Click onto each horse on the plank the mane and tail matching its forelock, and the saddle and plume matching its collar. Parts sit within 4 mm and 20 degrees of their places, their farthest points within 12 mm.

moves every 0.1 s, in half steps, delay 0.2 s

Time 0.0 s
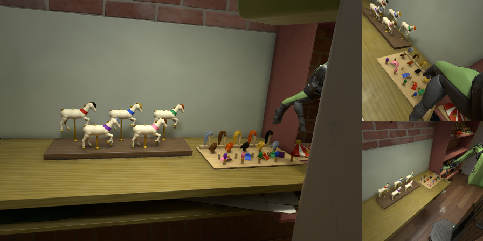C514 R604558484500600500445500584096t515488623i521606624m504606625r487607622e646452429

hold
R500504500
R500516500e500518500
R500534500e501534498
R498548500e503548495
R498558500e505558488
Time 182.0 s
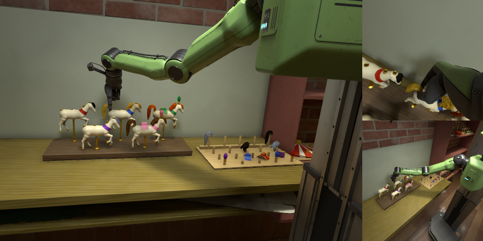C514 R427559521499600494484506599002t515534624i516557625m506544566r490542558e500510468

Rt500496500i499507500m500500502r500499503
Rt500498500i499505500r500499505
Rm500500502r500499505
Rm500500502r500500504
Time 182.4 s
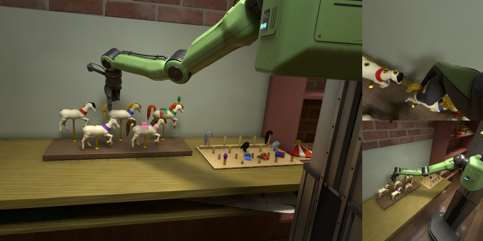C514 R427559521499600494484506599008t515530624i516562625m506544567r490541560e500510467

R499496499m500500502
R493476499501500501500m500500502
R489458497m500500502
R492466497500498500500m500500502
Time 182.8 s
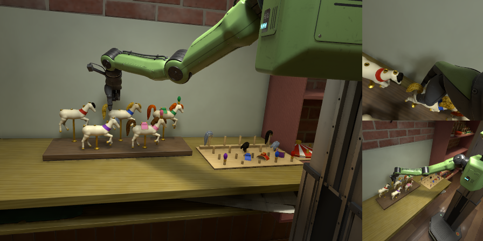C514 R427559521499600494484506599011t515529624i515565625m507544570r490540565e500510467

R496486499m500500502
R499498499m500500502
hold
Rt500503500i500496500m500500502
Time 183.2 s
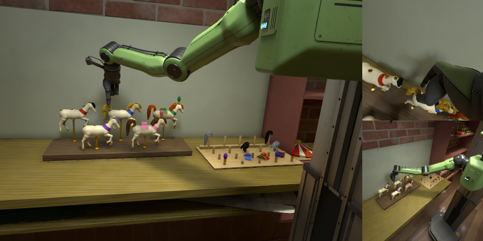C514 R426553520499600494483505598011t515529624i515565625m507544572r490541566e499508468

Rt500504500i500495500
Rt500504500i501495500
Rt500504500i501495500
Rt500503500i501495500
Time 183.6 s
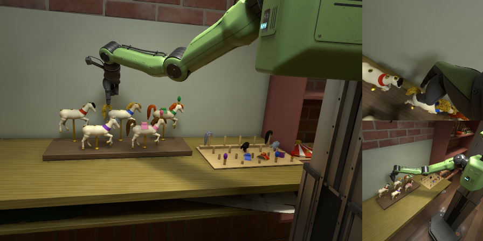C514 R426553520499600494483506598008t515530624i515563626m507544574r490541566e499508468

Rt500503500i500495500
Rt500504500i500495500
Ri501495500
Rt500504500
